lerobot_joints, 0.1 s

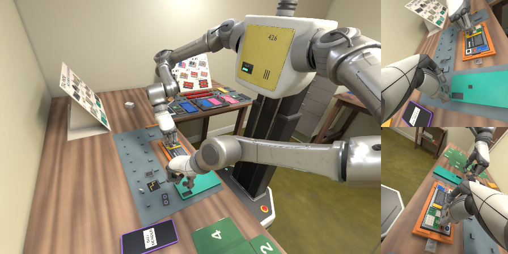R joints 44 50 -69 120 71 -49 -9, 469 -76 35, -13 2 -99, 13 99 0, 0, tips 19 45 122, 21 55 124, 7 48 68, -11 46 60. L joints 56 63 -88 119 47 -30 25, 547 161 54, 0 0 -100, -50 87 0, 1, tips 18 -38 122, 19 -64 124, 7 -47 80, -11 -44 71. Torso joints 734. Base. Camera 744 495 528, -45 -71 -54, -86 50 7
{"right_j1.pos": 44.1, "right_j2.pos": 50.4, "right_j3.pos": -68.7, "right_j4.pos": 120.0, "right_j5.pos": 71.3, "right_j6.pos": -49.0, "right_j7.pos": -9.3, "right_grip.pos": 0, "right_thumb_x.pos": 18.7, "right_thumb_y.pos": 44.8, "right_thumb_z.pos": 121.9, "right_index_x.pos": 21.1, "right_index_y.pos": 55.5, "right_index_z.pos": 123.5, "right_middle_x.pos": 6.9, "right_middle_y.pos": 48.3, "right_middle_z.pos": 68.3, "right_ring_x.pos": -11.4, "right_ring_y.pos": 46.3, "right_ring_z.pos": 60.3, "left_j1.pos": 56.4, "left_j2.pos": 63.3, "left_j3.pos": -88.2, "left_j4.pos": 118.9, "left_j5.pos": 47.0, "left_j6.pos": -29.9, "left_j7.pos": 24.9, "left_grip.pos": 1, "left_thumb_x.pos": 17.6, "left_thumb_y.pos": -37.9, "left_thumb_z.pos": 122.1, "left_index_x.pos": 18.9, "left_index_y.pos": -63.8, "left_index_z.pos": 123.5, "left_middle_x.pos": 7.1, "left_middle_y.pos": -47.0, "left_middle_z.pos": 79.8, "left_ring_x.pos": -10.8, "left_ring_y.pos": -43.6, "left_ring_z.pos": 71.1, "t1.pos": 734.3, "forward.pos": 0.0, "left.pos": 0.0, "turn_left.pos": 0.0}

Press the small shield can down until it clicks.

{"right_j1.pos": 45.4, "right_j2.pos": 49.9, "right_j3.pos": -68.3, "right_j4.pos": 118.7, "right_j5.pos": 73.0, "right_j6.pos": -49.5, "right_j7.pos": -9.9, "right_grip.pos": 0, "right_thumb_x.pos": 19.8, "right_thumb_y.pos": 53.7, "right_thumb_z.pos": 118.1, "right_index_x.pos": 21.7, "right_index_y.pos": 46.9, "right_index_z.pos": 118.0, "right_middle_x.pos": 6.9, "right_middle_y.pos": 48.3, "right_middle_z.pos": 67.3, "right_ring_x.pos": -11.6, "right_ring_y.pos": 46.2, "right_ring_z.pos": 60.4, "left_j1.pos": 56.4, "left_j2.pos": 63.3, "left_j3.pos": -88.2, "left_j4.pos": 118.8, "left_j5.pos": 47.0, "left_j6.pos": -29.9, "left_j7.pos": 24.9, "left_grip.pos": 1, "left_thumb_x.pos": 17.4, "left_thumb_y.pos": -37.7, "left_thumb_z.pos": 122.8, "left_index_x.pos": 18.1, "left_index_y.pos": -63.3, "left_index_z.pos": 123.7, "left_middle_x.pos": 7.1, "left_middle_y.pos": -47.2, "left_middle_z.pos": 80.0, "left_ring_x.pos": -10.9, "left_ring_y.pos": -43.5, "left_ring_z.pos": 71.2, "t1.pos": 734.5, "forward.pos": -0.2, "left.pos": 0.1, "turn_left.pos": 0.0}
